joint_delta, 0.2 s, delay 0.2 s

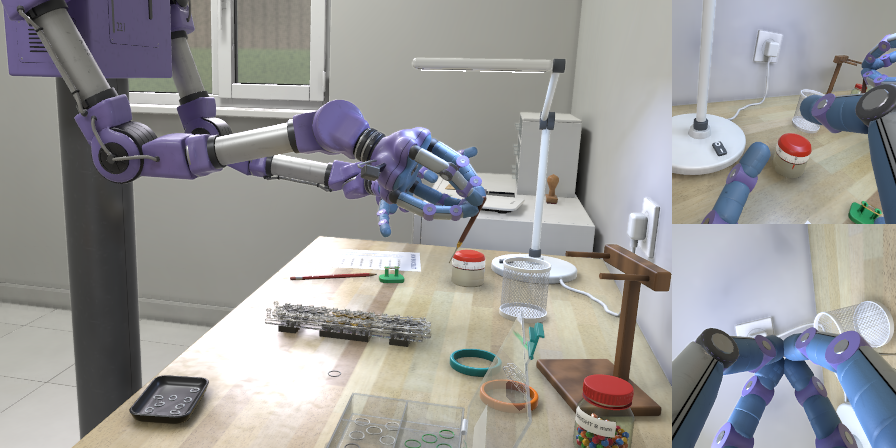R joints 20 -7 83 -15 -45 -97, 831 -261 934, 90 -21 -39, -8 80 -60, 4, tips 0 -12 177, 12 -1 178, -1 12 178, -11 1 178. L joints 14 -2 68 114 -49 57, 753 60 895, 75 -66 6, -38 -35 86, 45, tips 0 32 179, 146 0 158, 0 -32 179, -146 0 157. Camera 840 -1340 1130, -21 95 -22, 98 22 2

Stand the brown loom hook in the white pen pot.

R579475348184672661496t500507495i486501492m500487492r514500491 L500500500500500500501t500500500i500500500m500500500r500500500
